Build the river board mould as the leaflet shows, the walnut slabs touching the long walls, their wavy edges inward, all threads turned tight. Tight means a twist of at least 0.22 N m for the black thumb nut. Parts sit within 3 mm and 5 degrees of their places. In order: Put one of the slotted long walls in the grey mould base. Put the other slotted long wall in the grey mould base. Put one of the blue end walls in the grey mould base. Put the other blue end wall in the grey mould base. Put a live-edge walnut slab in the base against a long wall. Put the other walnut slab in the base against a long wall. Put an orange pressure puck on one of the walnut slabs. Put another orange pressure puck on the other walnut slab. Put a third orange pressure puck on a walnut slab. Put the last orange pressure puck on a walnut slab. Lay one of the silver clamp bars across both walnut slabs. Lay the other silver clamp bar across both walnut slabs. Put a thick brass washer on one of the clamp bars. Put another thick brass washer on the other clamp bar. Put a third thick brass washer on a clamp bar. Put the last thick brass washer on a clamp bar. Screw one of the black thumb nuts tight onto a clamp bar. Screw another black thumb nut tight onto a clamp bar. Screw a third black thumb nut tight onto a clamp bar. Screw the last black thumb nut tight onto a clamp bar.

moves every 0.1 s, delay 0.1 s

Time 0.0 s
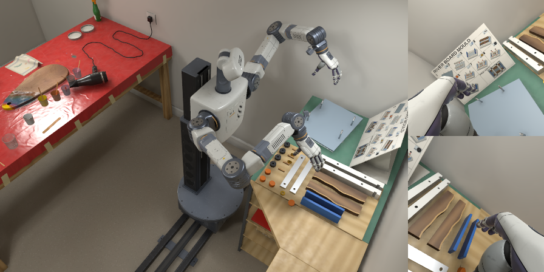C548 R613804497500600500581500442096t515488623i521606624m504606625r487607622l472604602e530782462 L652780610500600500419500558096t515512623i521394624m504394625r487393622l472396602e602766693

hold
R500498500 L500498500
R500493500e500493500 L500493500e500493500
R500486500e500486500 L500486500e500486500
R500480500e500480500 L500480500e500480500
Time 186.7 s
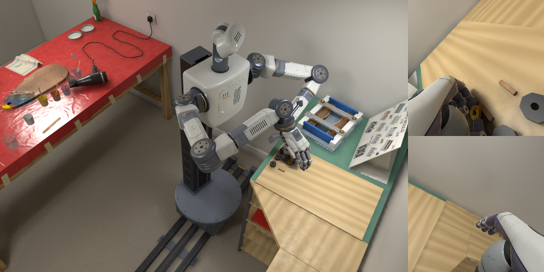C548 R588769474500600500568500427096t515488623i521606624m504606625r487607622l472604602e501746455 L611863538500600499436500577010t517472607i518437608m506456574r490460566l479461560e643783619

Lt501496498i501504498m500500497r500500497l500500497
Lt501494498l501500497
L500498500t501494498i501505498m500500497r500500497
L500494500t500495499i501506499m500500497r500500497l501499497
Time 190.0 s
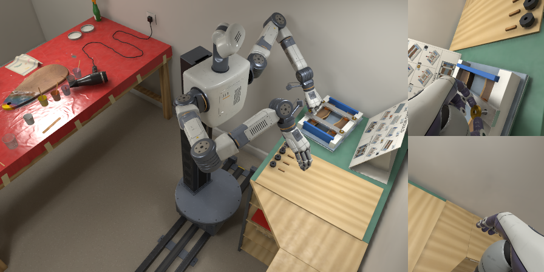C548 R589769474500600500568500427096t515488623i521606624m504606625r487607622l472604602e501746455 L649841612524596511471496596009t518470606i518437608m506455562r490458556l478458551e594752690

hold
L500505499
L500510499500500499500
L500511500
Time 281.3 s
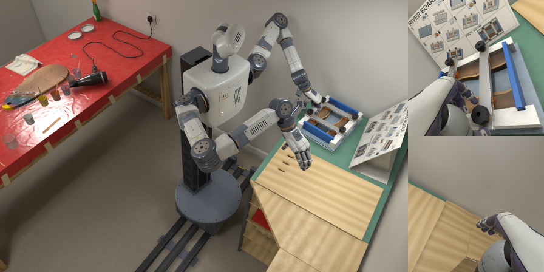C548 R589769474500600500568500427096t515488623i521606624m504606625r487607622l472604602e501746456 L648839612500600500406500535028t515483624i515423625m506456574r490460566l479461559e597752689

hold
hold
hold
Le497503503
L499500501
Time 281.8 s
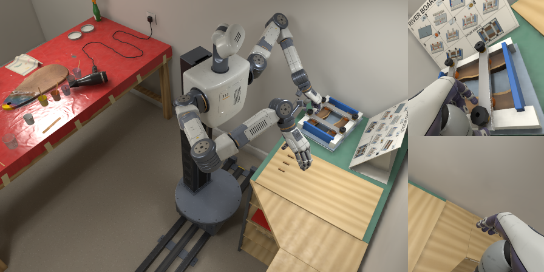C548 R589769474500600500568500427096t515488623i521606624m504606625r487607622l472604602e501746456 L648839612500600500406500535028t515483624i515423625m506456574r490460566l479461559e597752689

hold
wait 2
Lt500495500i500504500
hold
Li500504500
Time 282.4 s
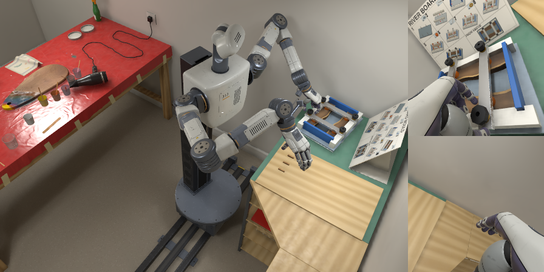C548 R588769474500600500568500427096t515488623i521606624m504606625r487607622l472604602e501746456 L648839612500600500406500535027t515482624i515424625m506456574r490460566l479461559e596753689

Lt500496500i500504500
Li500504500
Lt500497500i500504500
Lt500497500i500504500
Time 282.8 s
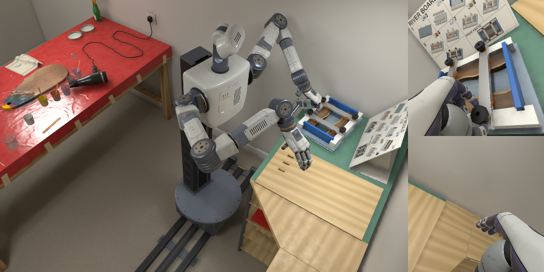C548 R588769474500600500568500427096t515488623i521606624m504606625r487607622l472604602e501746456 L648839612500600500406500535019t515477624i515429625m506456574r490460566l479461559e596753689

Lt500496500i500504500
Lt500501500i500499500
Lt501485496i502516496m500500499r500500499l500500499
Lt503468488i505531487m500500497r500500497l500500497
Lt505458480i507541479l501500497
L500500500500502500500m500500497r500500497
L499500500500515501500t505458480i508541479m500500497r500500497l501499498
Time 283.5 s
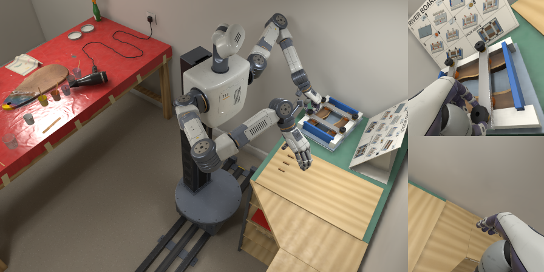C548 R589769474500600500568500427096t515488623i521606624m504606625r487607622l472604602e501746456 L648839612500600500406500535013t515473624i515433625m506456571r490460563l479461557e596753689

L500500500500529501500m500500497l500500498
L500500500500533500500i508542478m500500497r500500497l500500498
L500500500499530500500m500500497l500500498
L500500499499525500500m500500497r500499497l500499498e515468482
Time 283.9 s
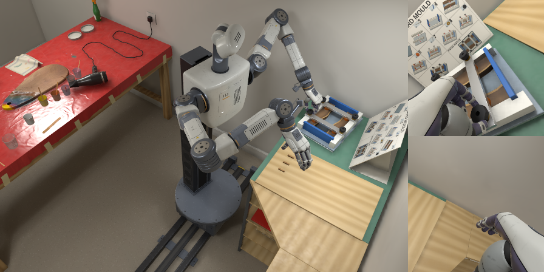C548 R589769474500600500568500427096t515488623i521606624m504606625r487607622l472604602e501746456 L648839612500600501425499567013t517472624i515432625m507456567r490460560l479460554e596745688

L500500499500516500500
Lt502460480m500499497l500499498
Lr499499498
hold
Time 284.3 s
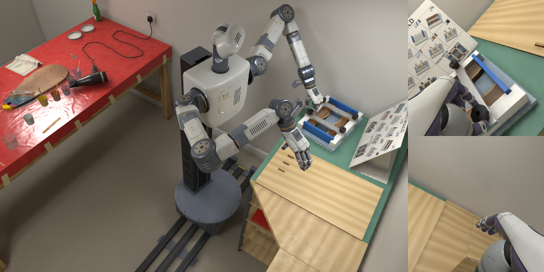C548 R589769474500600500568500427096t515488623i521606624m504606625r487607622l472604602e501746456 L648839612500600501439499579013t518472624i515432625m507455563r490459557l479459552e601735682

Lt500468487i506533486r500499499
Lt499489497i502512497r500500501
Lt500501500i500499500m500500501r501501501l500500501
Lt500503500i500497500
Lt500504500i500495500
Lt498510500i500491500m500501505r499500503l500500502
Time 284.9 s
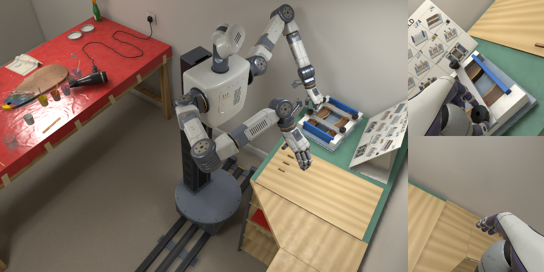C548 R589769474500600500568500427096t515488623i521606624m504606625r487607622l472604602e501746456 L648839612500600500439499579017t518475624i514430625m507455563r491459557l478459552e601735682

Lm500500506r499501504l501503503
Lt498505500i501498500m500500506l501502504
Lm500500505r500499504
Lt499499500m500501504r500499504l500500502
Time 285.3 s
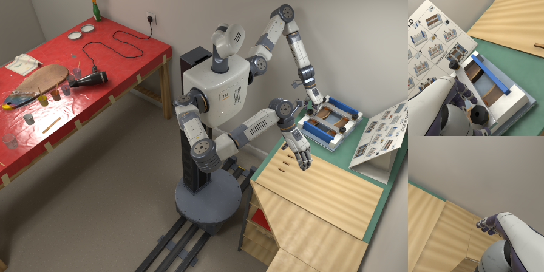C548 R588769474500600500568500427096t515488623i521606624m504606625r487607622l472604602e501746456 L648839612500600500439499580030t516484624i515422625m507455569r490460561l479461555e601735682

Lm500501503l500500502
Lr500500502
Ll500500502
hold
L500500500500498500500
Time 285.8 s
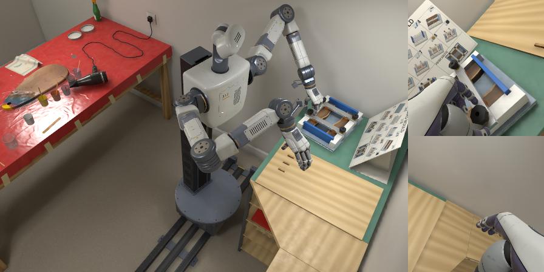C548 R588769474500600500568500427096t515488623i521606624m504606625r487607622l472604602e501746456 L648839612500600500439499580028t516483624i515424625m507456574r490459565l478461558e601735682

L500501500500491500500
L500501499500483500500e488527515
L500500499500478500500
L500500500500474500500e493525510
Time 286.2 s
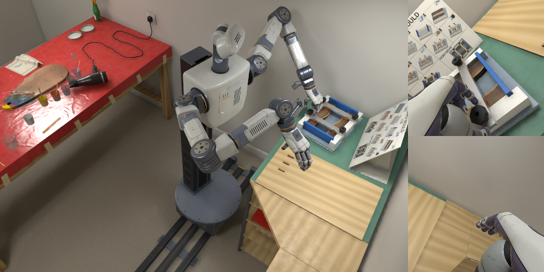C548 R589769474500600500568500427096t515488623i521606624m504606625r487607622l472604602e501746456 L648839612499600500430499571028t516483624i515424625m507456574r490459565l478461559e598742686

L500500499500469499500
L500500499500466499500
L501500500500467500500
L501500500500467500500
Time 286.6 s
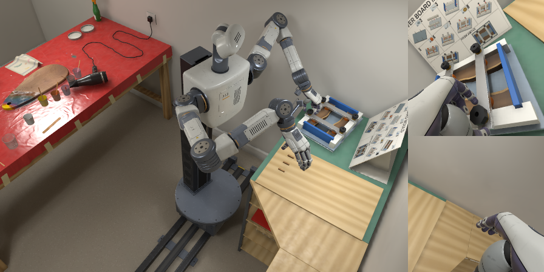C548 R588769474500600500568500427096t515488623i521606624m504606625r487607622l472604602e501746456 L648839612500600500407500537028t516483624i515424625m507456574r490459565l478461559e596752689

L500500500500466500500
L499500500501466500500
L499501500501469501500
L500501499501481501500
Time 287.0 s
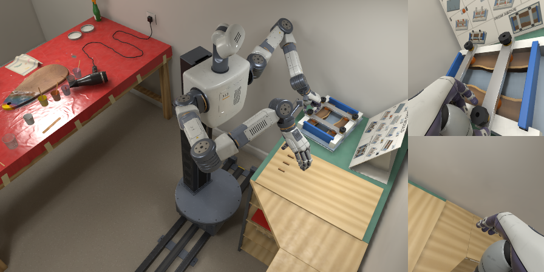C548 R588769474500600500568500427096t515488623i521606624m504606625r487607622l472604602e501746456 L648839612501600499401500489028t516483624i515424625m507456574r490459565l478461559e606758685

hold
L500500501500498500500
L499500501
hold
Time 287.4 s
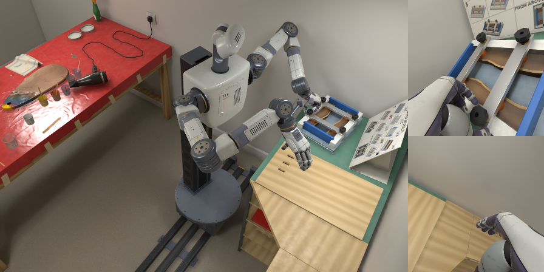C548 R589769474500600500568500427096t515488623i521606624m504606625r487607622l472604602e501746456 L648839612500600500404500472028t516483624i515424625m507456574r490459565l478461559e611760682

Lt500495500i500504500
hold
Li499504500
Lt499496500i499504500
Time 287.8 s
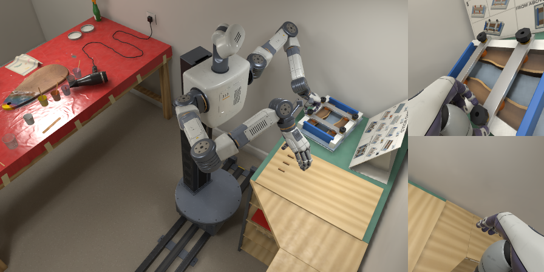C548 R589769474500600500568500427096t515488623i521606624m504606625r487607622l472604602e501746456 L648839612500600500404500472023t516479624i515427625m507456574r490459565l478461559e611760682

Li500504500
Lt499497500i500504500
Lt500496500i500504500
Lt501494499i501506499
Lt503477493i504523493m500500498r500500498l501499498
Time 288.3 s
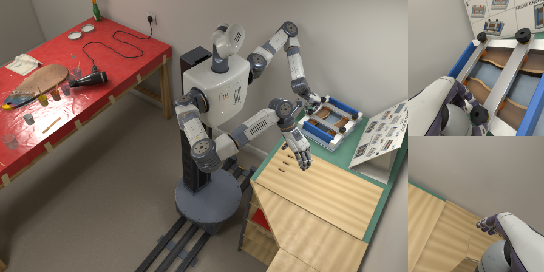C548 R588769474500600500568500427096t515488623i521606624m504606625r487607622l472604602e501746456 L648839612500600500404500472016t515475624i515431625m507457574r490459565l478461559e611760682

Lt505462484i507537483m500500497r500500497
L500500500500503500500t505458480i507541479m500500497l501500497
L500500499500516500500t505457479i507541478m500500497r500500497l500500498
L500500500500529500500t506457479m500500497r500500497l500500498
L500500500500537500500m500500497l500500498e469486517
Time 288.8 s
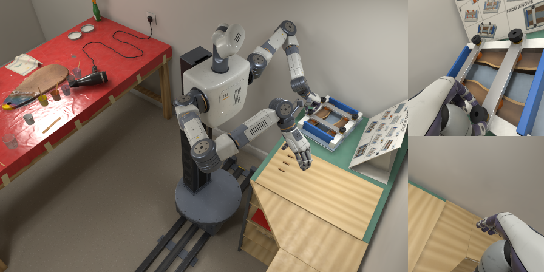C548 R589769474500600500568500427096t515488623i521606624m504606625r487607622l472604602e501746456 L648839612500600500401500486013t516472624i515433625m507456570r490459562l479460556e609759683

L500500499500540500500t503459480m500500497r500500497l501499498
L500500498499540501500
L499501498499540501500t499459480i508542478m500500497r500499497l500499498
L499500498499538500500
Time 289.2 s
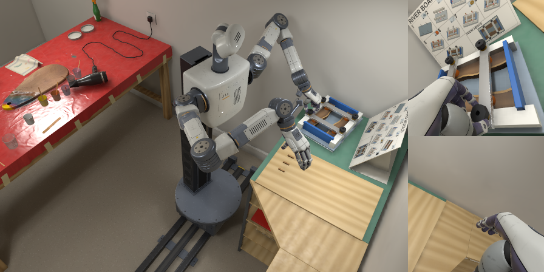C548 R589769474500600500568500427096t515488623i521606624m504606625r487607622l472604602e501746456 L648839612499600501408499540012t521472624i515433625m507456566r490459559l479459553e597752689

L498500497499536500500e506469489
L499500497499526500500t497461480i509543477m500499498r499499499l500499499
L499500497499514500500
L498500497499506500500t493461480r500499499l500499499e504494496
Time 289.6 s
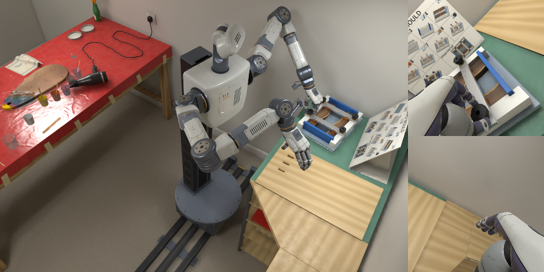C548 R589769474500600500568500427096t515488623i521606624m504606625r487607622l472604602e501746456 L648839612500600501433500574011t524470624i515432625m507456563r490458557l478459552e598740686

L498500497499504501500
L498500497500504501500
L498500496500504501500t491462481e504496497
L500500499500499500500e499501501
